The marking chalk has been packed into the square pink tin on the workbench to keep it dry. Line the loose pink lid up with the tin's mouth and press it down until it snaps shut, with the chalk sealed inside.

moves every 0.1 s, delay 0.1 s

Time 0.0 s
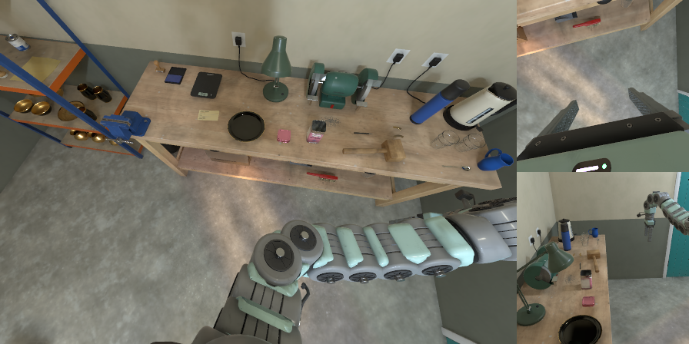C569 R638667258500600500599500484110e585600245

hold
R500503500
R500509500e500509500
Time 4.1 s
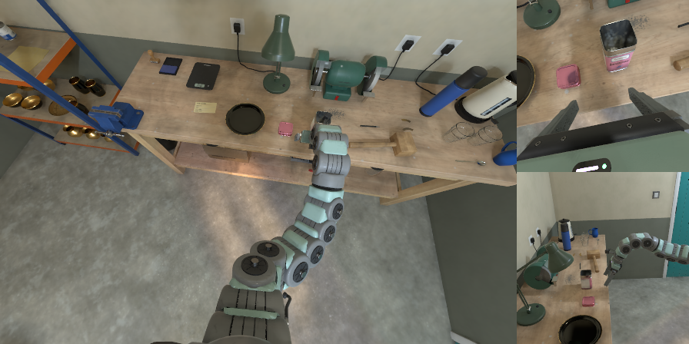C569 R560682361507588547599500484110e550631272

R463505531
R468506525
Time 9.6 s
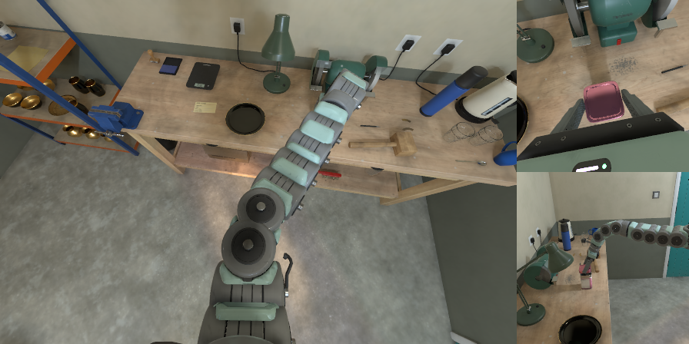C569 R581667390513590542599493484080e541596312

R503500500
hold
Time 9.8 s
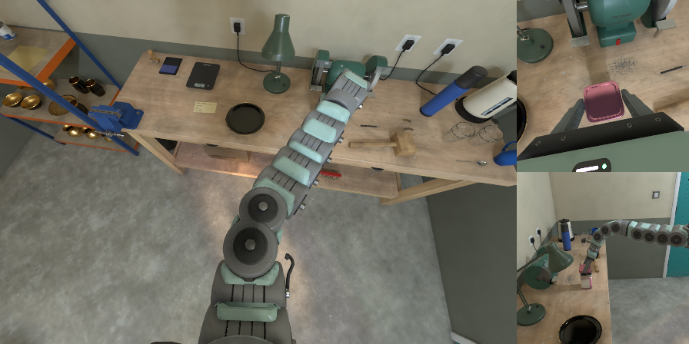C569 R582667390513590542599493484080e542595313

hold
hold
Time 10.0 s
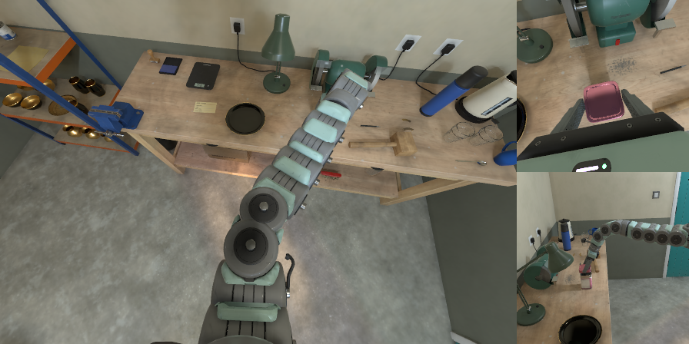C569 R582667390513590542599493484080e542595313

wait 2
R499506500
R499511500
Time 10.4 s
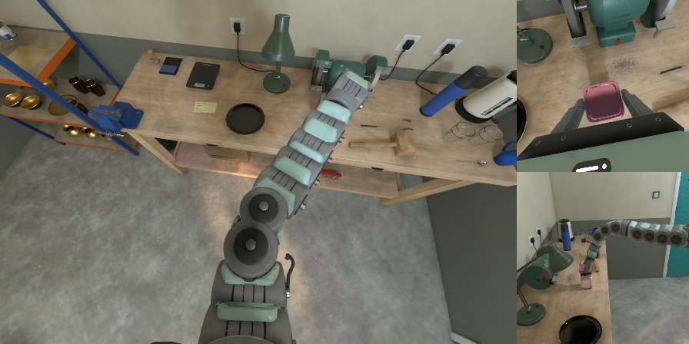C569 R582667390513590542599493484080e542595313

R499512499500499500500
R500510500
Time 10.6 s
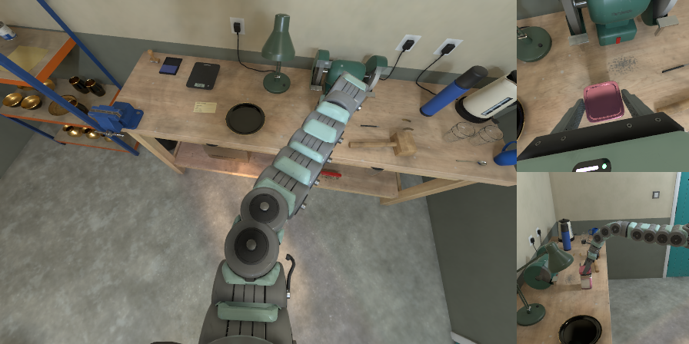C569 R582670390513590542599493484080e542596313

R500508500
R501505499
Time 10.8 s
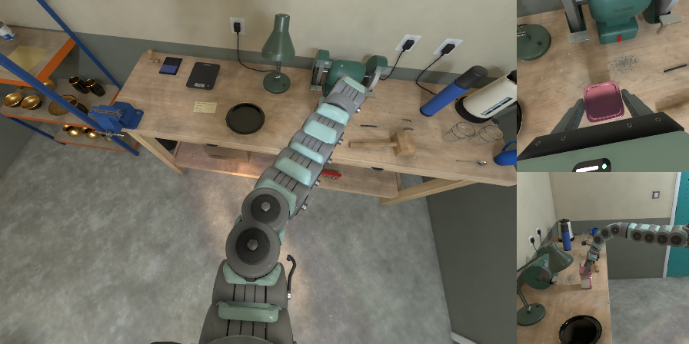C569 R582672390512590542599493485080e543597313

R501503498
R502502497
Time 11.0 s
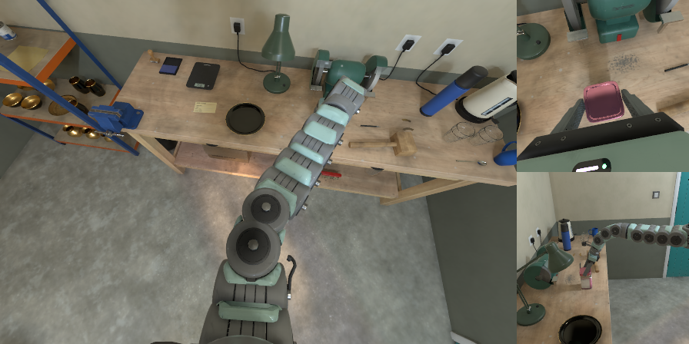C569 R582673389512590542599493485080e543598312

R502503498
R501504499501500501500
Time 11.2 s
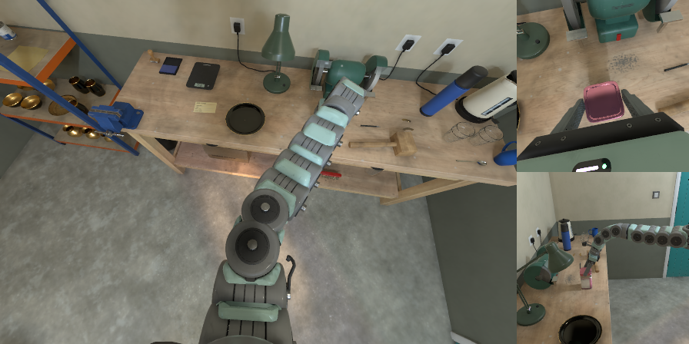C569 R583673389512590543599493485080e543599312

R500506499503500503500
R500506499505500504500e505508493
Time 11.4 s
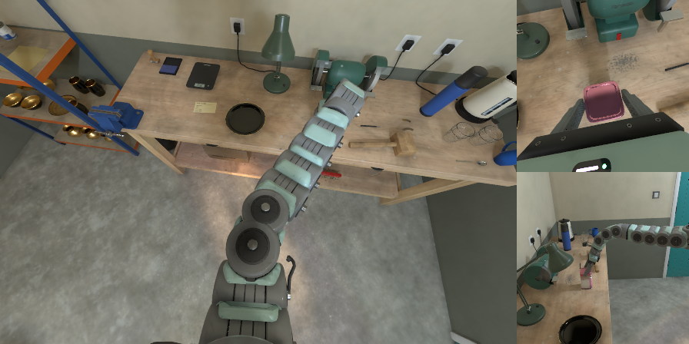C569 R583674389511589543599495485080e543600311

R501506500505500503500e504509492
R500505501504500503500
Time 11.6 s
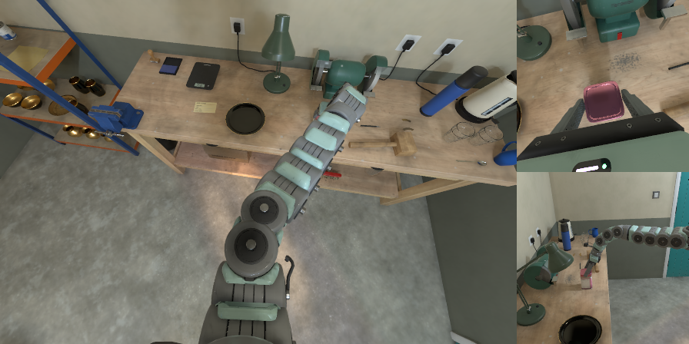C569 R583676388509588547599498485080e544602310

R500503501
hold
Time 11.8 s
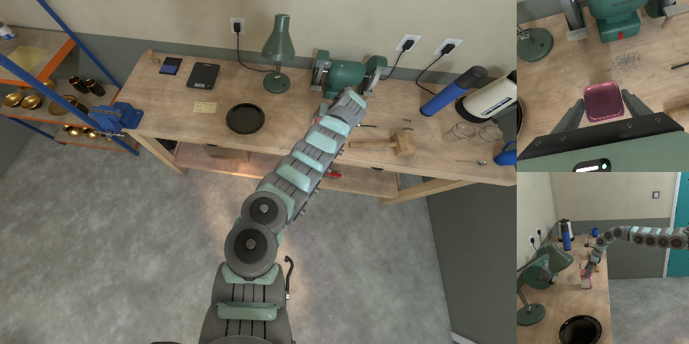C569 R583677389507587549599500485080e545603308

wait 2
R500503500
R500505500
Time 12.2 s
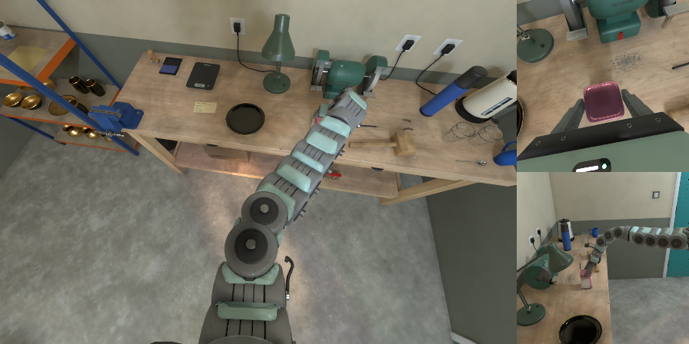C569 R583677389507587549599500485080e546604308

R500507499
R499509499
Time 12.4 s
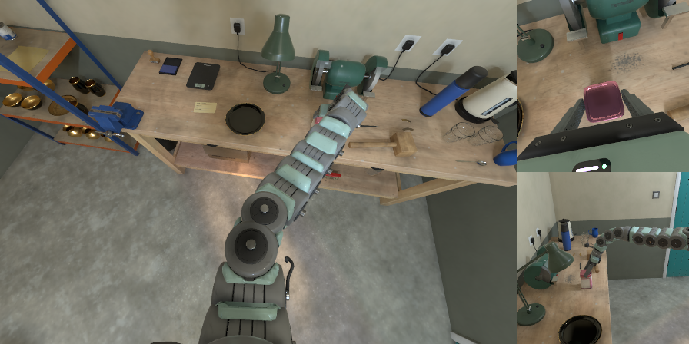C569 R583677389507587549599500485080e546604308

R499510499
R499511499
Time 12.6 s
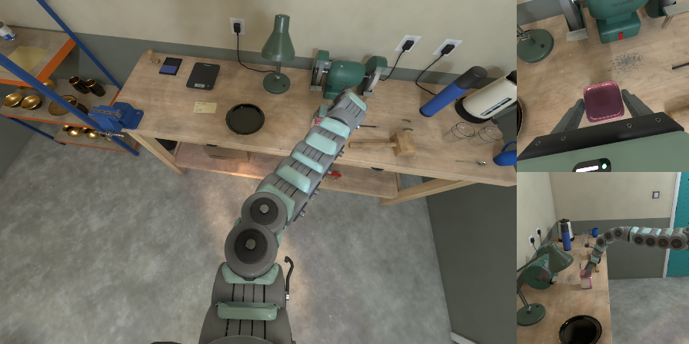C569 R583678389507587549599500485080e545604308

hold
R499510499
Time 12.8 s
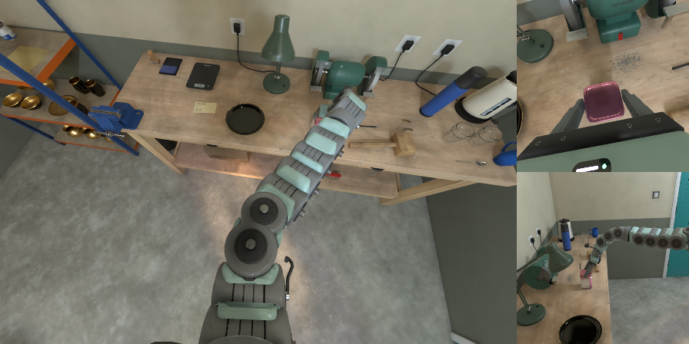C569 R583678389507587549599500485080e545604308

R499507499
R499503499
R499499499
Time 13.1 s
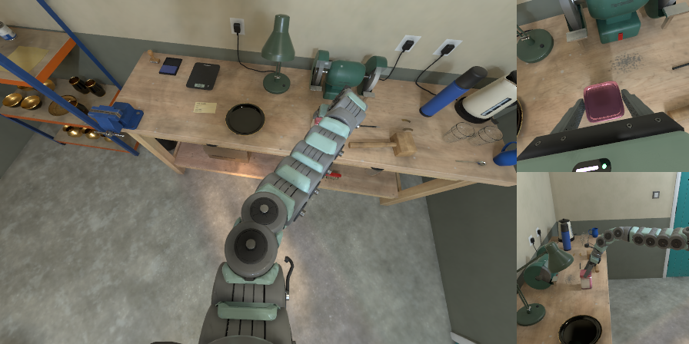C569 R583678389507587549599500485080e545604308

R499497499
R500496499
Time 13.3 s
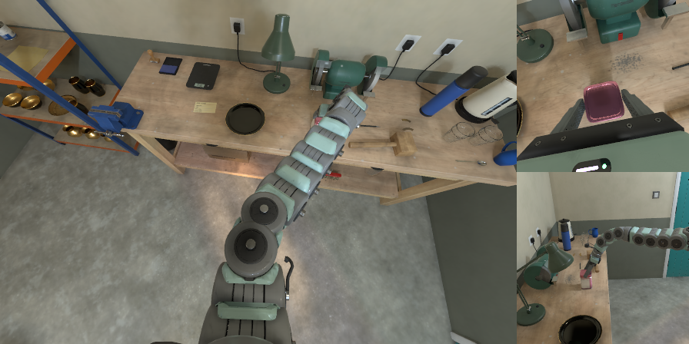C569 R583677389507587549599500485080e545604308

hold
hold
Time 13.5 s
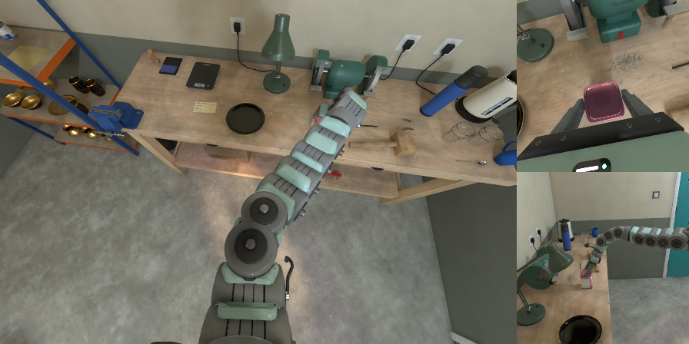C569 R583677389507587549599500485080e546604308

R500498501
hold
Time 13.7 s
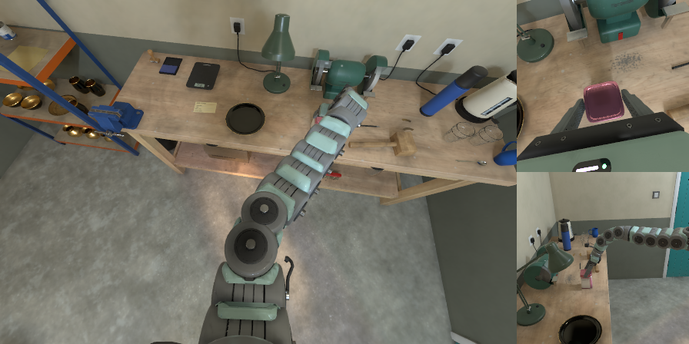C569 R583677389507587549599500485080e546603308

hold
hold
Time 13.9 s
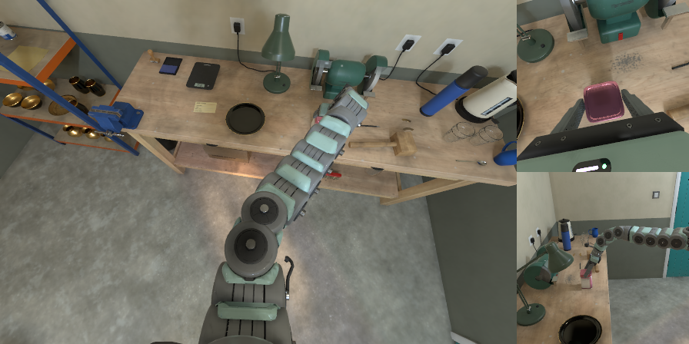C569 R583676389507587549599500485080e546603308

R500501500
R500503500
R500503500
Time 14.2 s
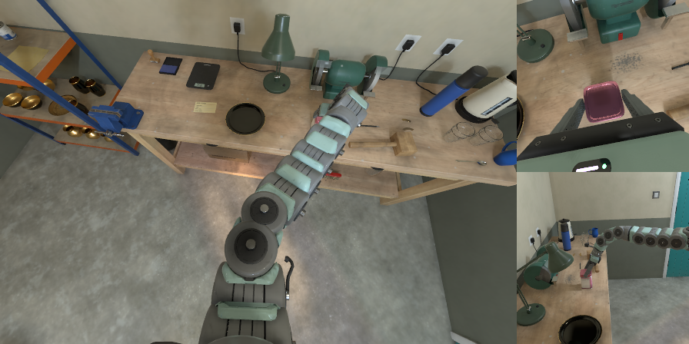C569 R583677389507587549599500485080e546603308

R500502500500500500521
R500501500
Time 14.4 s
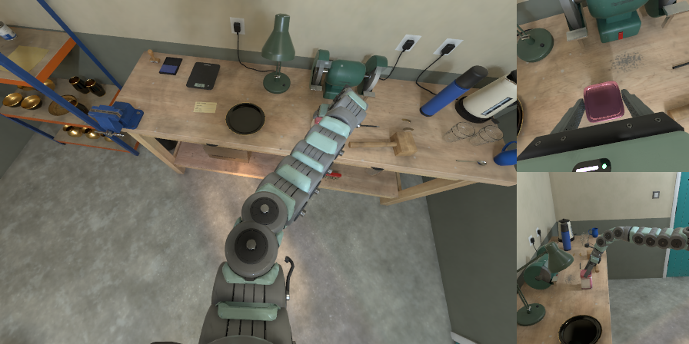C569 R583677389507587549599500485080e546604308

hold
hold
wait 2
